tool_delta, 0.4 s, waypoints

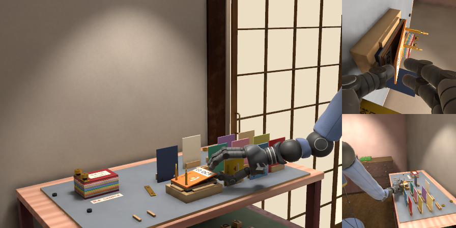R 140 467 1351, -97 23 2, -24 -96 -15, 13, tips 0 -19 177, 15 17 178, -15 17 178. Base. Camera 552, 0 20 98, 100 2 0

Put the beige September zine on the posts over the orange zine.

R498500486504496501501t500499500i500502500m500502500 B500500500
